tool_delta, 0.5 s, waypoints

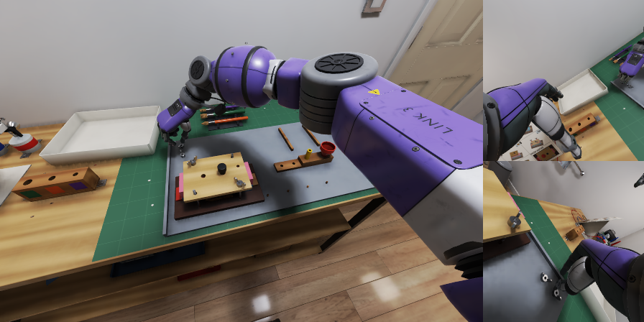R -198 358 407, -18 96 20, -86 -5 -51, 4, tips 15 33 124, 16 61 125, 6 43 75, -10 40 66. L -433 96 202, 0 100 0, 24 0 -97, 96, tips 15 12 123, 21 -106 124, 4 -106 125, -13 -107 122. Base. Head -14 48. Camera 424, 0 74 67, 100 0 0

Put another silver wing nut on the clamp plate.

R510499536500500500500t500500500i500500500m500500500r500500500 L500500500 B500500500
